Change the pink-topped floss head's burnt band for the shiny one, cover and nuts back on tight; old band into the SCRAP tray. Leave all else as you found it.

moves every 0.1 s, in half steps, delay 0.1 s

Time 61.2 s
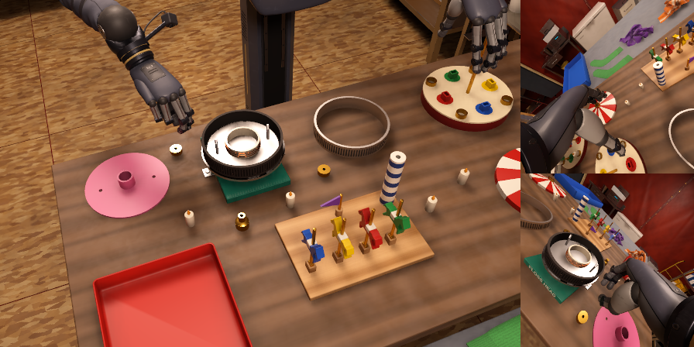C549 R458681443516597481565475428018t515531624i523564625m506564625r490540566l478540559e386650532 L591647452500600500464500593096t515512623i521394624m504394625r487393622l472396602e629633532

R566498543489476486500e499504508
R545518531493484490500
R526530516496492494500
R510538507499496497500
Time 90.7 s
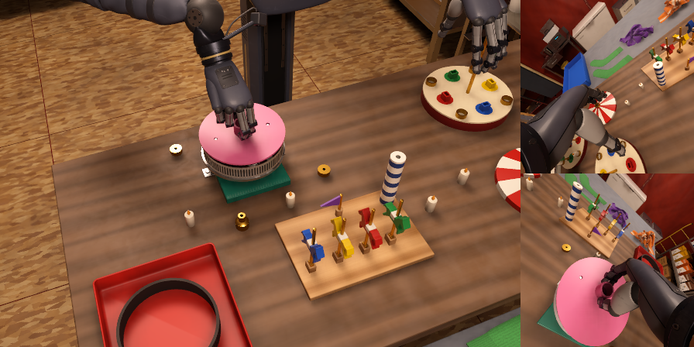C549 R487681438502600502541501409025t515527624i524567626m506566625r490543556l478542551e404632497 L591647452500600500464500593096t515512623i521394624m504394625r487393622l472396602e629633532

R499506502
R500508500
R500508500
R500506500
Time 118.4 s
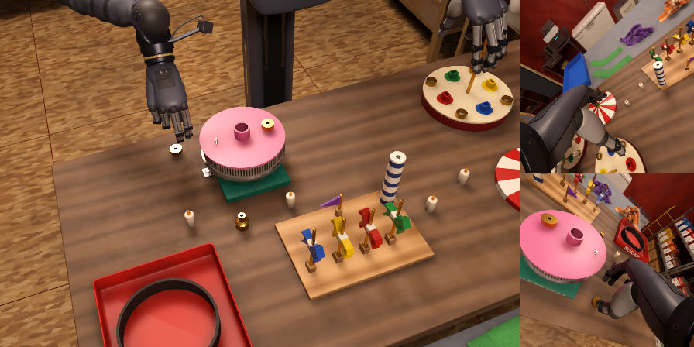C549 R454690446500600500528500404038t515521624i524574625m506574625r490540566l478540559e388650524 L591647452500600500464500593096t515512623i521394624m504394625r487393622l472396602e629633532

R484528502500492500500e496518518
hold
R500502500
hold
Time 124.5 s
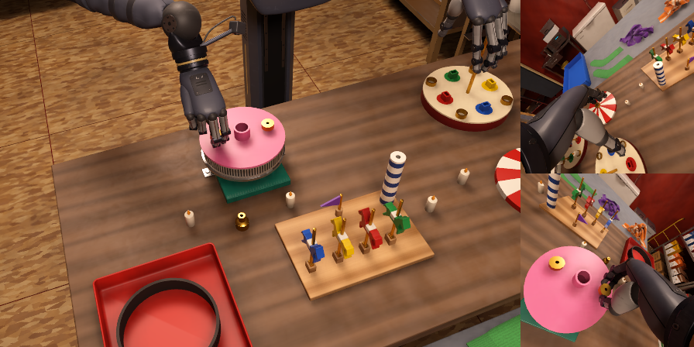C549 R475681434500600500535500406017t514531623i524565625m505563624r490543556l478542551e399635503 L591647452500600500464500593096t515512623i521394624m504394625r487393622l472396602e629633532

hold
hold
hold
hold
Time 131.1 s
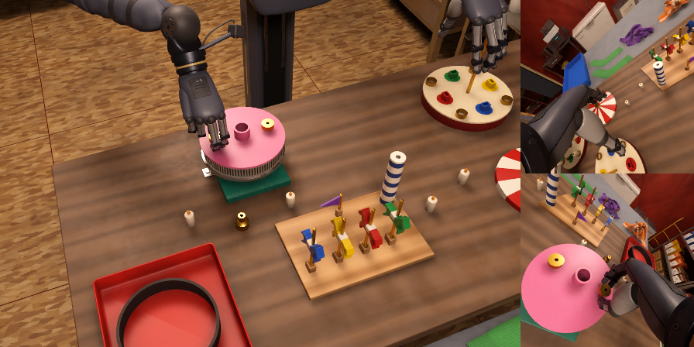C549 R474683434500600500535500406027t515526624i524569625m506567625r490543556l478542551e399636503 L591647452500600500464500593096t515512623i521394624m504394625r487393622l472396602e629633532

R501502474r500498507l501498505
R505504454l500499503
R531504479r500500504
R556502517t500510499r500500502l500500502
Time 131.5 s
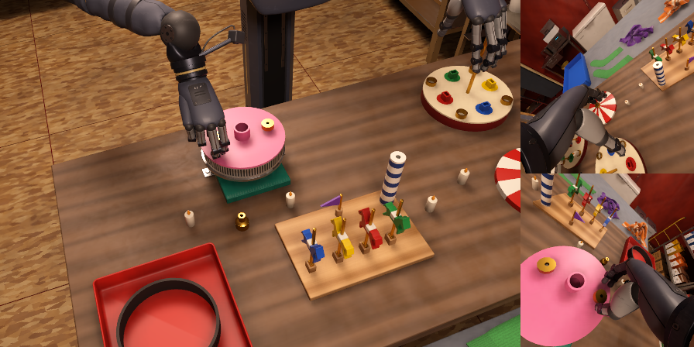C549 R475684429500600501535500406041t515512625i524569625m506569625r490540563l478540556e401635500 L591646453500600500464500593096t515512623i521394624m504394625r487393622l472396602e629633532

R540502547t504516499r500500502
R498502558t504515499
R449500540t501503500r500500501l501500501
R417498509500500500500t500498500i500501500r500500501l501500501
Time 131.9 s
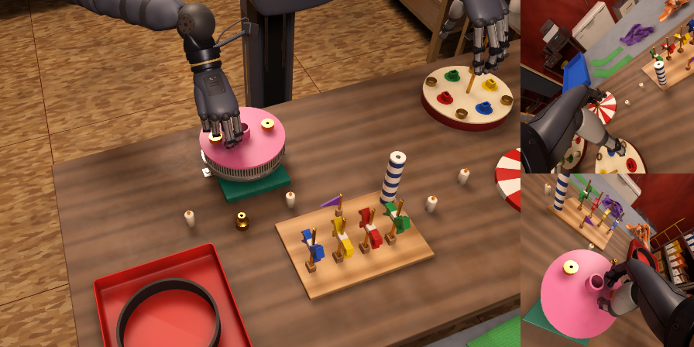C549 R479684438500600500535500406026t515528624i524569625m506569625r490540565l478540558e401635500 L592647452500600500464500593096t515512623i521394624m504394625r487393622l472396602e629633532

R424500468m499495499
R449504442m499486497l500500501
R501504445i497490499m500495499e523472469 L494500499
R552500462m500499500e542464446
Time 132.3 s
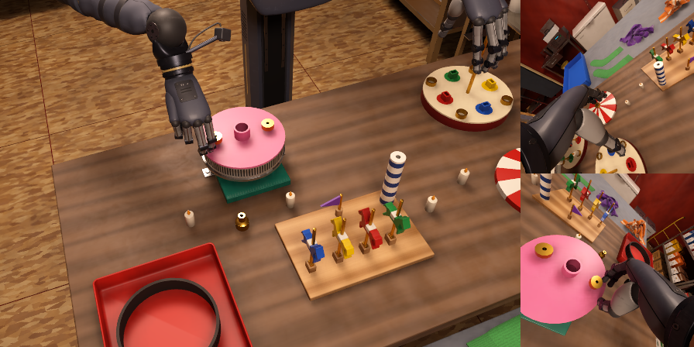C549 R467684431500600500535500406030t515525624i524571625m506569625r490540566l479539559e396639506 L591647452500600500464500593096t515512623i521394624m504394625r487393622l472396602e629633532

R580496497i500499500m500501500e543470449 L506502501
R577500535e527480470
R543498561t513505501
R501496562t517513501 L505498502
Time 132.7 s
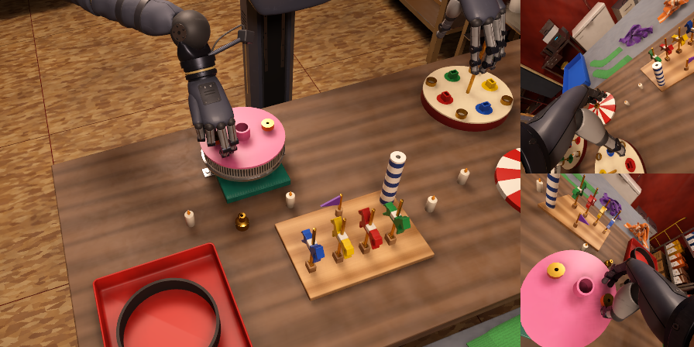C549 R480684433500600500536500407036t509517624i523569625m506569625r490540566l478539559e403633498 L590647452500600500464500593096t515512623i521394624m504394625r487393622l472396602e629633531

R449500534t505505500
R419500499t500501500 L497498501
R422504463t497499500 L494498499
R451506443m498488498
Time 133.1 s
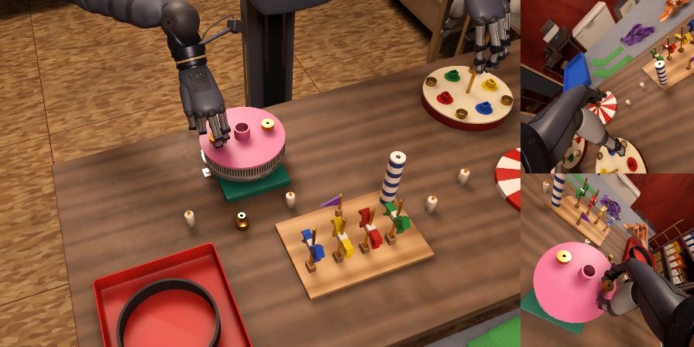C549 R472683436500600499536499407036t517525624i526577626m507576627r490540566l478539559e397638506 L592647452500600500464500593096t515512623i521394624m504394625r487393622l472396602e629633532

R506504448t499499500i498492499m500496499 L492498499
R560500465m500499500
R582498504i500500501m500501500e538466456 L506502501
R574498540i500501500
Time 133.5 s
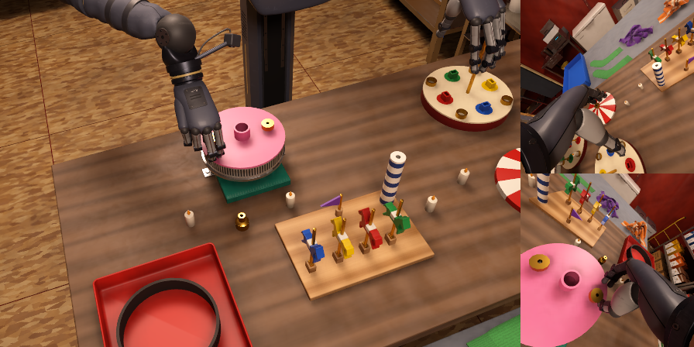C549 R474684428499600500535501406033t507520624i524569625m506568625r490540566l478539559e400635501 L590647452500600500464500593096t515512623i521394624m504394625r487393622l472396602e628633531

R537496563t515507501 L503500503
R491498559t514512500 L507500503
R441500528t503504500
R416500493t499500500
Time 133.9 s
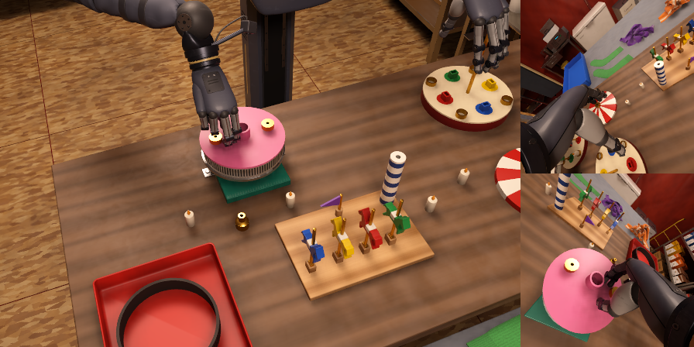C549 R478684439500600500536500407030t518525624i524569625m506571626r490540566l478539559e400635501 L592647452500600500464500593096t515512623i521394624m504394625r487393622l472396602e629633532

R427504458 L492500499
R459506440t498499500i498494499m499488497
R517502448i498491499m500497499 L494498499
R566498471i500498500e544462445
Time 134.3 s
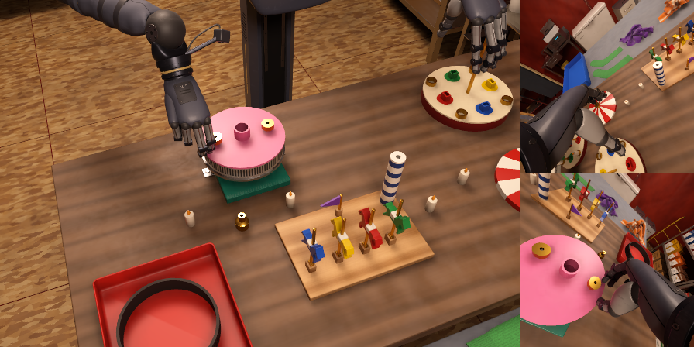C549 R467684430500600500535500406030t515524624i524570625m506569625r490540566l478539559e397638506 L590647452500600500464500593096t515512623i521394624m504394625r487393622l472396602e629633532

R583498511m500501501 L506502501
R570496545t504502500 L505500502
R530496564t516509501i500501500
R482498555t512511500 L507500503
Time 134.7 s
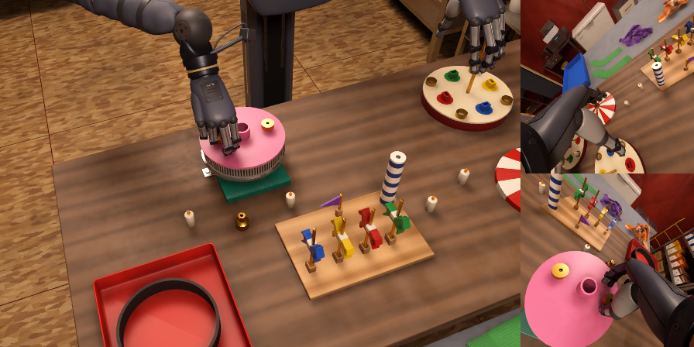C549 R481684434500600500536500407034t511520625i524569625m506569625r490540566l478539559e403633498 L590647452500600500464500593096t515512623i521394624m504394625r487393622l472396602e628633531

R437500522t502503500
R416500486t499500500
R430504455 L493498497
R467506441i498493499m499490497
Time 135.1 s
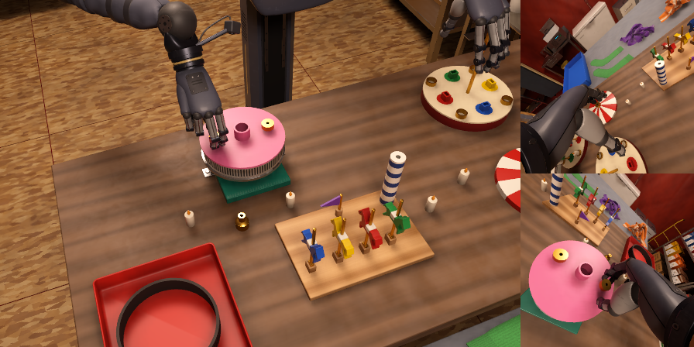C549 R470683435500600499536499407035t516525625i526577626m506573626r490540566l478539559e396638506 L592647452500600500464500593096t515512623i521394624m504394625r487393622l472396602e629634532

R526502452t499499500i498493499m500498499e533468456 L494498499
R572498476i500498500e544460445 L503502499
R581496515e536470459 L508502501
R565498551i500501500
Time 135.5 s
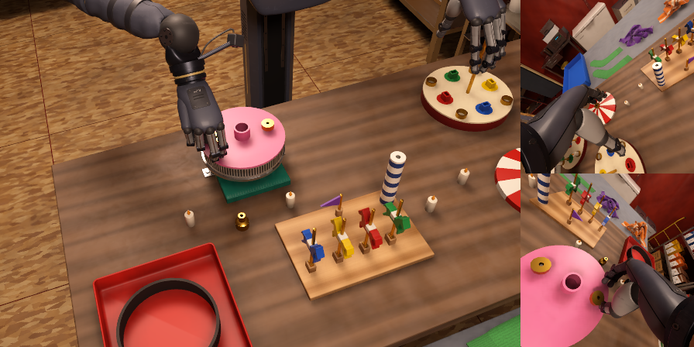C549 R475684428499600500535501406035t503518624i524568625m506569625r490540566l478539559e401634500 L590647452500600500464500593096t515512623i521394624m504394625r487393622l472396602e628633531

R524496564t517511500i500501500
R472498551t510510499 L505502502
R433500518t502502499
R416502482t499499500 L494498499
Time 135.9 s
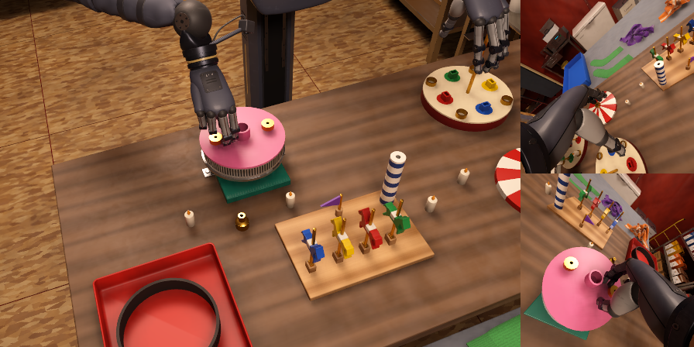C549 R478683439500600499536499407031t517526624i524569625m507574626r490540566l478539559e399635502 L592647452500600500464500593096t515512623i521394624m504394625r487393622l472396602e629633532

R434506452t498498501m498490498
R474506440i497492499m499491498 L492498499
R534500454i499495499m500499500
R576500482i500499500e544462447
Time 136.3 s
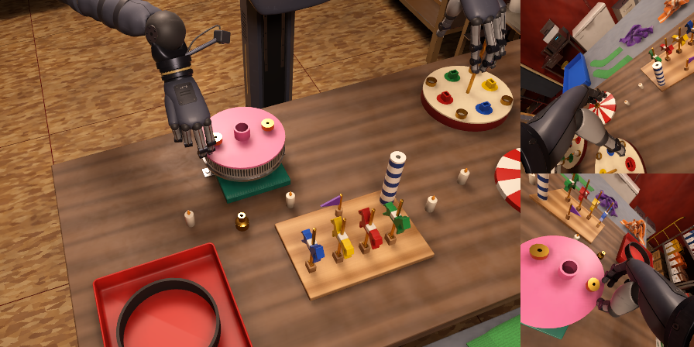C549 R468684429500600500535500406030t516524625i524570625m506568625r490540566l478539559e397637505 L590647452500600500464500593096t515512623i521394624m504394625r487393622l472396602e629633532

R580498521e534468463 L508502501
R560496556t508504500
R518496563t517513500 L505498504
R463500547t507508499
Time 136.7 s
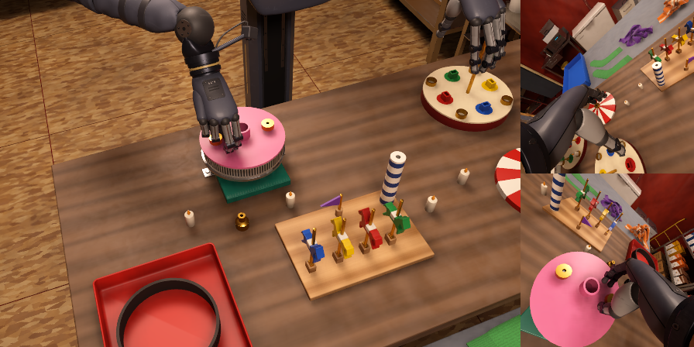C549 R481684435500600500536500407033t513521625i524569625m506569625r490540566l478539559e403632498 L591647452500600500464500593096t515512623i521394624m504394625r487393622l472396602e629633531

R427500511t501502500
R416502477t498499500 L492498499
R442506449m498489497
R483506440t499499500i497491499m499493498 L494498499
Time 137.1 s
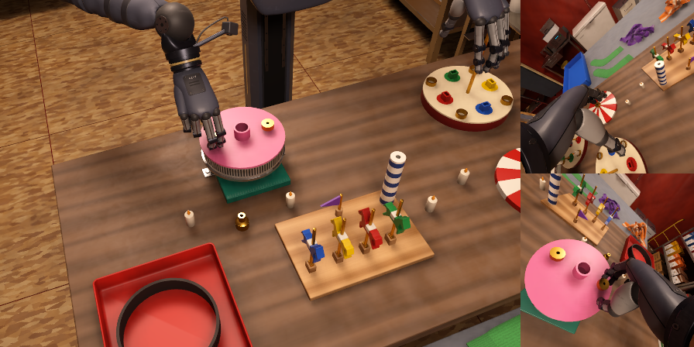C549 R469684435500600500536500407034t516525624i526576626m506571626r490540566l478539559e396638507 L592647452500600500464500593096t515512623i521394624m504394625r487393622l472396602e629633532

R541500457m500499500 L498500499
R580498488i500499500e543462449
R578498526e530470467 L506502501
R556496556t510505501
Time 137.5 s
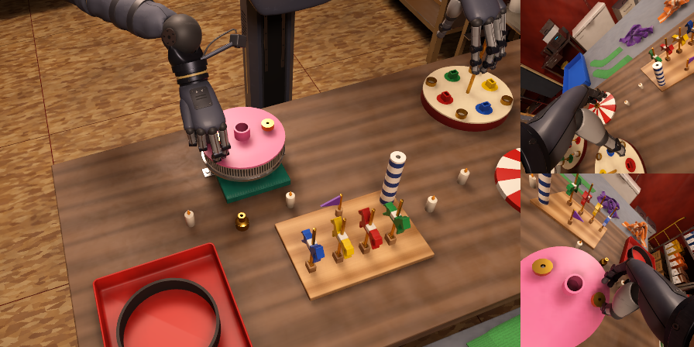C549 R476684428499600500535501406037t500516623i524569625m506569625r490540566l478539559e402633499 L590647452500600500464500593096t515512623i521394624m504394625r487393622l472396602e628633531

R511498540t518513501i500501500 L505498504
R461502504t507507500 L507500503
R454502490t501501500 L500500500
R474502495t498499500 L493500497
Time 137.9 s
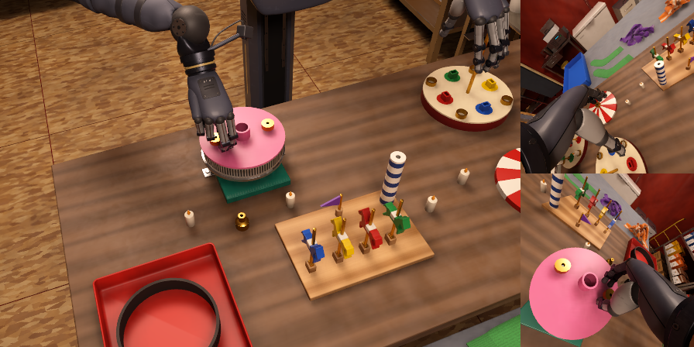C549 R476684434500600500535500406028t517526625i524569625m506569625r490540566l478539559e400634501 L592647453500600500464500593096t515512623i521394624m504394625r487393622l472396602e629633532

hold
hold
hold
hold
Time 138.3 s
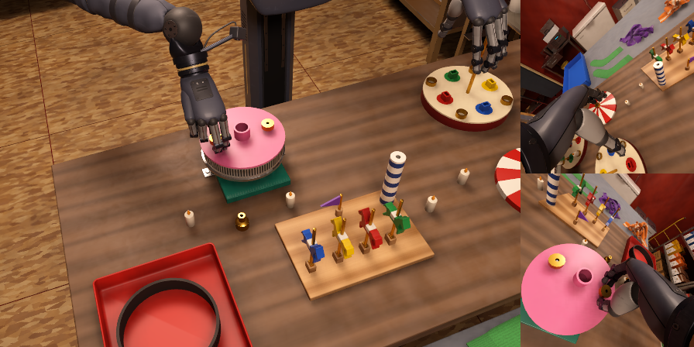C549 R475684434500600500535500406030t515524625i524570625m506569625r490540566l478539559e399635503 L591647452500600500464500593096t515512623i521394624m504394625r487393622l472396602e629633532

R497498472
R502496452
R531498479
R557500519t500511499
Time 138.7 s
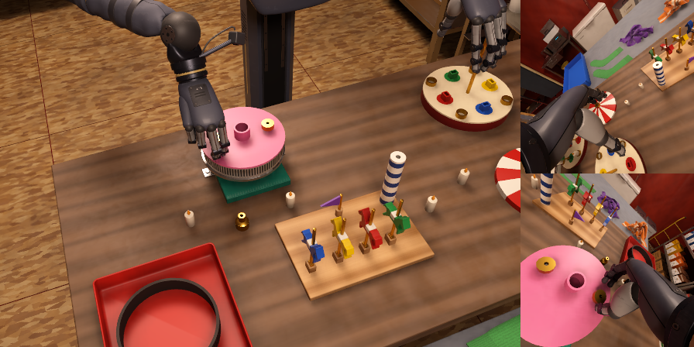C549 R474684429500600501535501406041t513513625i524570625m506569625r490540566l478539559e401634500 L591647452500600500464500593096t515512623i521394624m504394625r487393622l472396602e629633531

R541498549t506516499
R498498558t506516498
R447500540t502503499
R420500508t500498500
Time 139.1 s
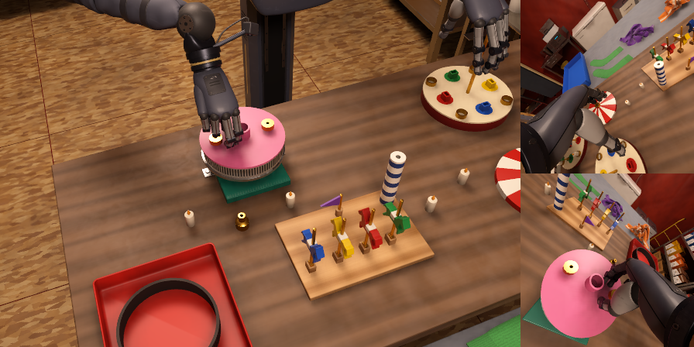C549 R479684438500600500535500406026t516528624i524570625m506569625r490540566l478539559e401634500 L592647452500600500464500593096t515512623i521394624m504394625r487393622l472396602e629633532

R424502468t499496501
R448504446m498486497
R496504446i497489499e522472470 L494498499
R549500459i499496500m500499500
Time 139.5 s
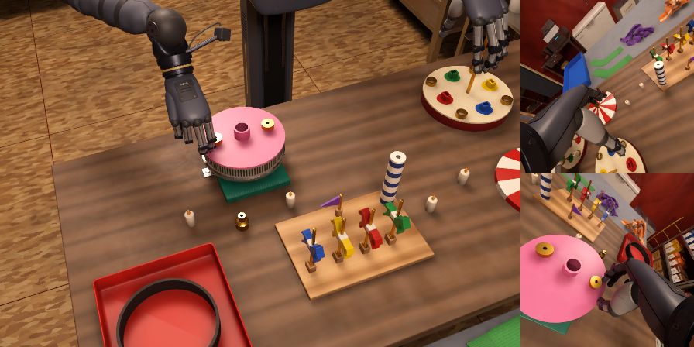C549 R467684431500600500535500406030t515524624i524571626m506569625r490540566l478539559e396639507 L591647452500600500464500593096t515512623i521394624m504394625r487393622l472396602e629634532

R579498494i500499500m500501500
R580500532i500501500 L508502501
R548498559t512505500m500501500
R511496564t521511501 L506500505
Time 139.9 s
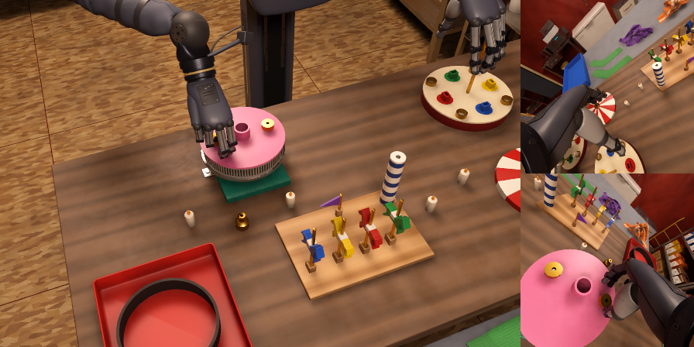C549 R479684432500600500535501406038t503515624i524569625m506569625r490540566l478539559e403632498 L590647452500600500464500593096t515512623i521394624m504394625r487393622l472396602e628633531

R456498539t508506500
R422500507t501501500
R420502468t498499500 L493498497
R442506443m497487498 L490498498
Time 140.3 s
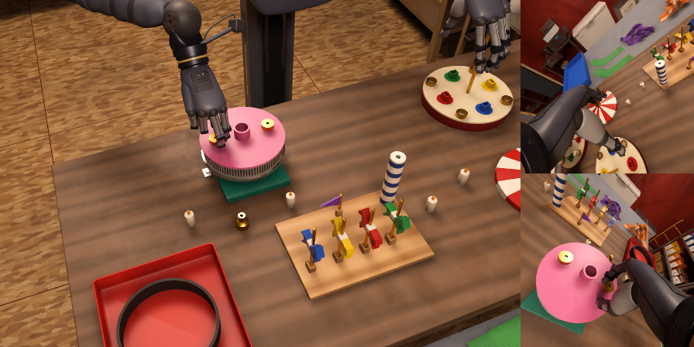C549 R473683437501600499537499407037t517525624i526574626m508580627r490540566l478539559e397637506 L593647453500600500464500593096t515512623i521394624m504394625r487393622l472396602e629634532

R489504442i497491499m499492498 L490498498
R547500460t499500500i499497499m500498499e541462448
R579498496m500501500e541460453
R581498530i500501500 L510502502
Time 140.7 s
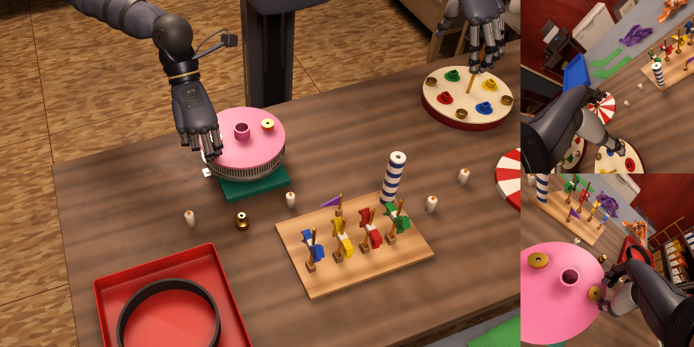C549 R473684428500600501535501406031t511522624i524568625m506568625r490540566l478539559e400634501 L590647452500600500464500593096t515512623i521394624m504394625r487393622l472396602e628633531

R548496559t511505501
R510496566t521512501 L505498504
R456498539t508507500
R423500505t501501500
